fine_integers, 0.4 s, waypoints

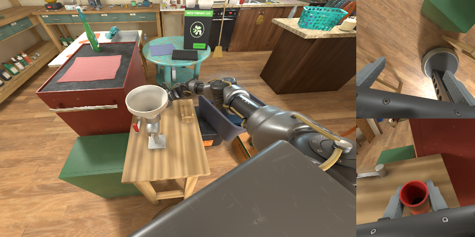R 725 -186 28, 28 85 -45, 95 -31 0, 39. L 384 463 353, 0 0 -100, 0 -100 0, 110. Base. Head -28 50. Camera 118 -37 607, 57 -31 -76, -48 -88 0
72499,-18640,2759,-18247,-13287,-11202,3937,38430,46258,35253,31414,0,-1,11000,0,0,0,-4951,8647

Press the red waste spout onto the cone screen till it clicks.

72446,-18741,6352,-18618,-12551,-10522,71,38427,46252,35260,31416,0,2,11000,-5,0,-1,-4943,8647
